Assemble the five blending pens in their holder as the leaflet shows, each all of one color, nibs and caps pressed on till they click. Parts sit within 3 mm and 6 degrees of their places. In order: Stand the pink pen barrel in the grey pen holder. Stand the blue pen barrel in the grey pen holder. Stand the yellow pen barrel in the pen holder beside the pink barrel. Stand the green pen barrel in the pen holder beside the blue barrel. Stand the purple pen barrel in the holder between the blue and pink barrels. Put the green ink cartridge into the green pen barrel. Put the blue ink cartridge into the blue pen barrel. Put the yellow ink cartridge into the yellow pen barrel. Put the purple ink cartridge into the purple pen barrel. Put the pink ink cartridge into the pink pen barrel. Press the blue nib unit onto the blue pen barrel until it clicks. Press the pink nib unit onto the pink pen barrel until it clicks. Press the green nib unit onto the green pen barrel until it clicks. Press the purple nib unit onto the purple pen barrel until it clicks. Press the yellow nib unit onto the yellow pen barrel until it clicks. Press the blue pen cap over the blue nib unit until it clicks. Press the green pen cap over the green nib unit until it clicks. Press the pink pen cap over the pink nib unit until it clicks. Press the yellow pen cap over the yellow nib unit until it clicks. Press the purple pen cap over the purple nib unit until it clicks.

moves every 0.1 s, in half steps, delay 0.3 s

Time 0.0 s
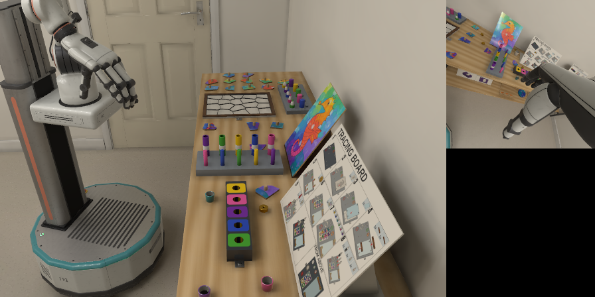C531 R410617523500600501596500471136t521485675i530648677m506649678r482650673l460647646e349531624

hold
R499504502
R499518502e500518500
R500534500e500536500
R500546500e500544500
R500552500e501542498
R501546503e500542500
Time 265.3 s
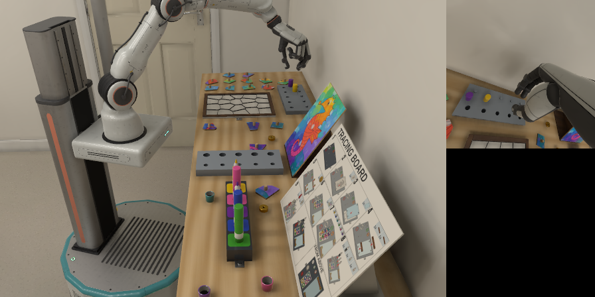C531 R572649671503600499597497475029t521541677i533591678m509592678r486557594l469555584e449574620

R505550510
R500530500
R498514496
R499506497
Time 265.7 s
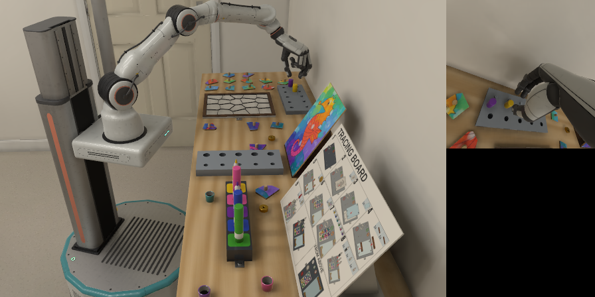C531 R577666686503600499597497475029t521541677i533591678m509592678r486557594l469555584e458589631

hold
hold
hold
R497496498500502500500
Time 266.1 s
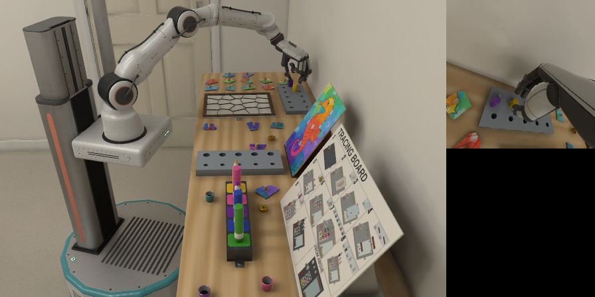C531 R577670687504600500597496475029t521541677i533591678m509592678r486557594l469555584e458590631

hold
R497504498
R495516497
R495524497
R497524498
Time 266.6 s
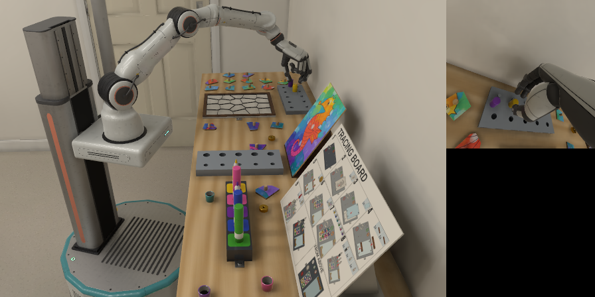C531 R578671687504600500596496474029t521541677i533591678m509592678r486557594l469555584e458590631

R497520498
R497512498
R498506499
hold
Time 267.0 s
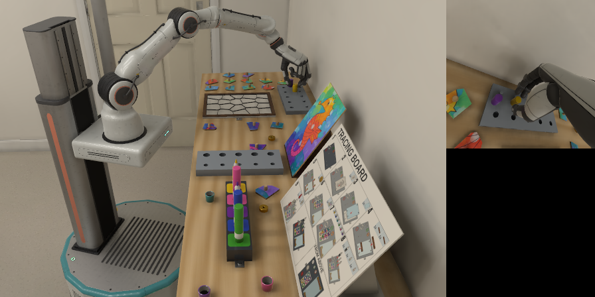C531 R577676686504600500597496474029t521541677i533591678m509592678r486557594l469555584e458590631

hold
hold
hold
R497498498
